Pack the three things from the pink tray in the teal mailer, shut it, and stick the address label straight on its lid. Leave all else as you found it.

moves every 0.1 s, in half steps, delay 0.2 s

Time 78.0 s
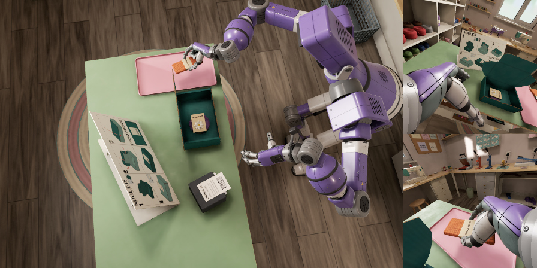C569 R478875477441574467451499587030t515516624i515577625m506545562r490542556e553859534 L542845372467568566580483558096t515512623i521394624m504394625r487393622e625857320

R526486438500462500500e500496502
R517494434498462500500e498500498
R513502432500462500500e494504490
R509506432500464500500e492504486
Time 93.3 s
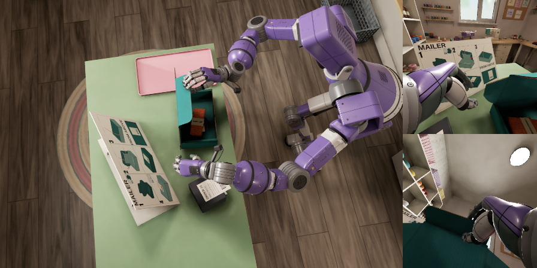C569 R480849431415522452476403497032t514523625i520571625m504570625r488570622e555880523 L476862365482581556597507521030t515476624i521431626m504430625r488430622e575860346

R538486532500498494500
R532486544500498486500
R524486560500498476500
R515484568498496468500e523438572
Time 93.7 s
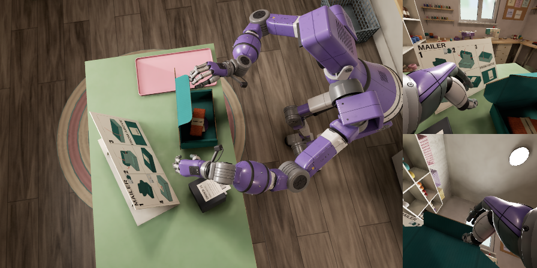C569 R486847437416525451473404496032t514523625i520571626m504570625r488570622e557878529 L476862365482581556597507521030t515476624i521431626m504430625r488430622e575860346

R507486566498496466500e525430568
R500490562498496464500
R492494558498496464500
R486496556498496464500
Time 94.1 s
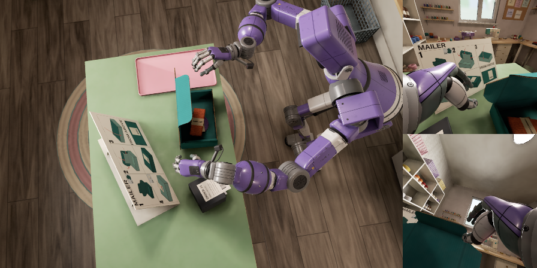C569 R489845452427545449449414497032t514523625i520571626m504570625r488571622e564863546 L476862365482581556597507521030t515476624i521431626m504430625r488430622e575860346

R480498556498494462500
R476500552498494462500
R470504546498496464500
R464510540498496464500
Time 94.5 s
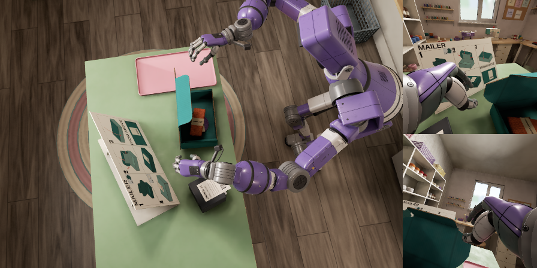C569 R487845462441560446431428496032t514523625i520571626m504570625r488571622e568855552 L476862365482581556597507521030t515476624i521431626m504430625r488430622e575860346

R458514534498496464500
R454516526498496464500
R452522518498496464500e470476476
R446528510498496462500
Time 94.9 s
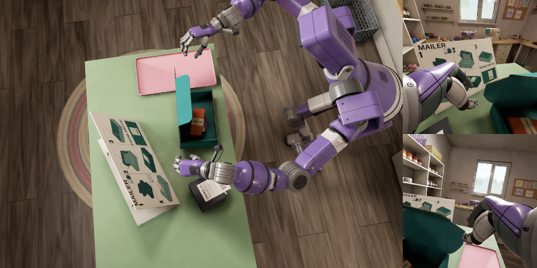C569 R478848471463573443413451494032t514523625i520571626m504570625r488571622e567847552 L476862365482581556597507521030t515476624i521431626m504430625r488430622e575860346

R446530502498496464500
R446534494498496466500 L498498504
R446538486500496468500 L496500514
R452536482500498472500 L496500520
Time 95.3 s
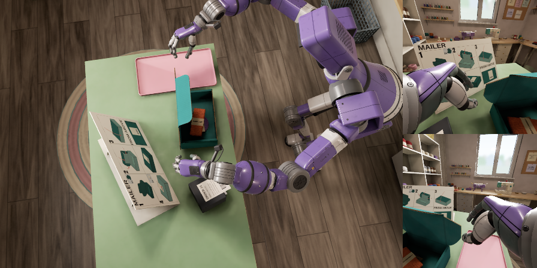C569 R469854472483579441404473491032t514523625i520571626m504570625r488571622e560844546 L476862365482581556597507521030t515476624i521431626m504430625r488430622e575860346

R460534480500498478500 L496500520
R474522486500500486500 L498498514
L500498508
hold
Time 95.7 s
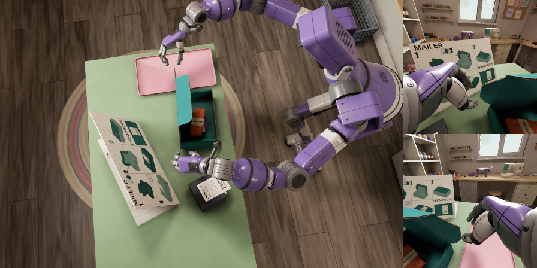C569 R460861468500581441401492489032t514523625i520571626m504570625r488571622e550844533 L475862369482581556597507521030t515476624i521431626m504430625r488430622e574861347

hold
hold
R508504492500506500500t501506500i501494500m500495500r500495500 L486504512500506500500t500495500i500506500m500505500r500505500
R516506484500512500500 L472506526500512500500
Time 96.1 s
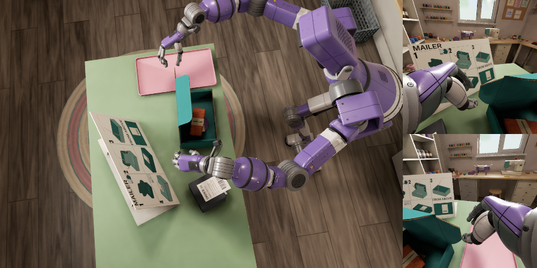C569 R460862468501581441401493489032t514523625i520571626m504570625r488571622e549844530 L475862369482581556597507521030t515476624i521431626m504430625r488430622e574861347

R518508476500512500500t500506500i500493500m500495500r500495500 L470506536500512500500t500495500i500506500m500505500r500505500
R514506468500508500500t500505500i500495500m500495500r500495500 L478504538500508500500t500495500i500504500m500505500r500505500
R510506460t500504499i500496499m500499500e498492494 L486506540t500494498i500505498m500502499
R506504460t501512497i500492498m500496499 L492506540500502500500t500499500i500501500m500502500r500502500
